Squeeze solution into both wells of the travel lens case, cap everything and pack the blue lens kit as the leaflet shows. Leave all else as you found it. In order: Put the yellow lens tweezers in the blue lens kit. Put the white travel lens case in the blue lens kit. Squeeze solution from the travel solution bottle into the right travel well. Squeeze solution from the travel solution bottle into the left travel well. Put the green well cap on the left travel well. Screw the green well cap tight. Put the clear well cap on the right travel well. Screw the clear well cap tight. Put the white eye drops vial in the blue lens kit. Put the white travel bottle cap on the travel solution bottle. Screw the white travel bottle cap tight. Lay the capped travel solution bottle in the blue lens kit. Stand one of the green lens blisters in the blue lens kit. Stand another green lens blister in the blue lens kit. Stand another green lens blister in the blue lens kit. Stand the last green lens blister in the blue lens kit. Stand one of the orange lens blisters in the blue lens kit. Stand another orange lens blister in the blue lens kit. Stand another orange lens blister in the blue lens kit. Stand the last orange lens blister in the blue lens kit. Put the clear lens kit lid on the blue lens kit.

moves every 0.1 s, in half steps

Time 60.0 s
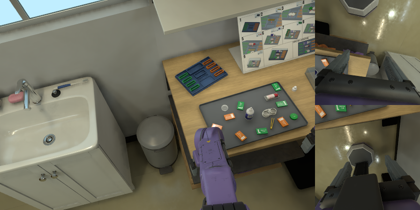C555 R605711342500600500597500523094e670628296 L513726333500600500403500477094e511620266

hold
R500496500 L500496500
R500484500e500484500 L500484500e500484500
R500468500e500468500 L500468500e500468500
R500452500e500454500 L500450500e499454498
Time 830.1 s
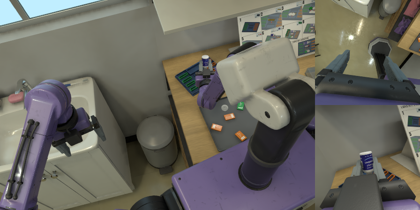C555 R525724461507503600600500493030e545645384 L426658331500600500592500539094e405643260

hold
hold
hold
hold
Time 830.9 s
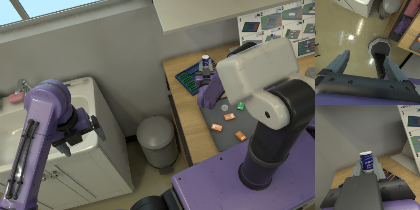C555 R525724461507503600600500493030e545645384 L426658331500600500592500539094e405643260

hold
hold
hold
hold
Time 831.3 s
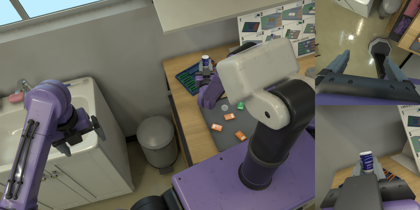C555 R525724461507503600600500493030e545645384 L426658331500600500592500539094e405643260

hold
hold
hold
hold
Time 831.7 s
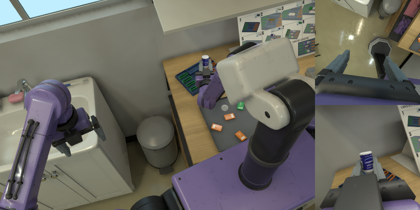C555 R525724461507503600600500493030e545645384 L426658331500600500592500539094e405643260

hold
hold
hold
hold
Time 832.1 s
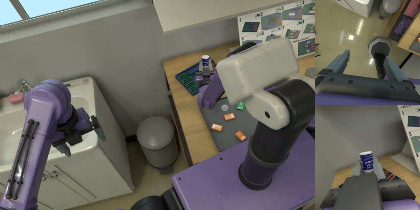C555 R525724461507503600600500493030e545645384 L426658331500600500592500539094e405643260

hold
hold
hold
hold
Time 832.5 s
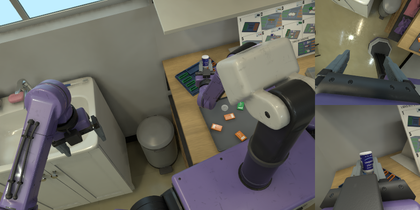C555 R525724461507503600600500493030e545645384 L426658331500600500592500539094e405643260

hold
hold
hold
hold
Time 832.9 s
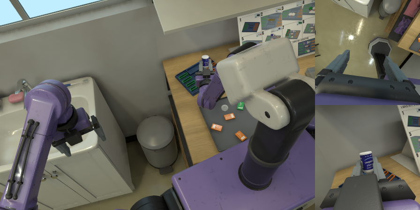C555 R525724461507503600600500493030e545645384 L426658331500600500592500539094e405643260

hold
hold
hold
hold
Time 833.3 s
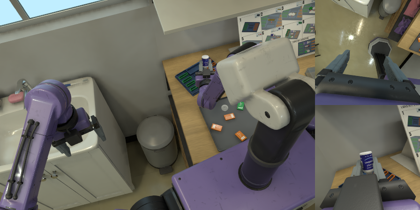C555 R525724461507503600600500493030e545645384 L426658331500600500592500539094e405643260

hold
hold
hold
hold
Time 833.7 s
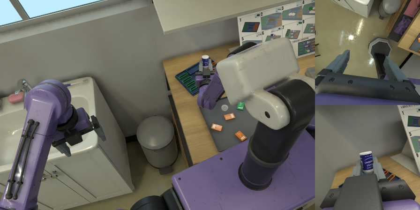C555 R525724461507503600600500493030e545645384 L426658331500600500592500539094e405643260

hold
hold
hold
hold
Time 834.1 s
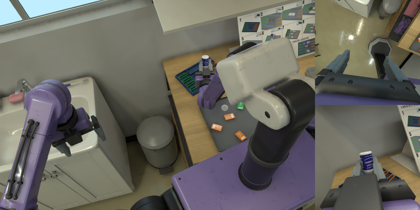C555 R525724461507503600600500493030e545645384 L426658331500600500592500539094e405643260

hold
hold
hold
hold
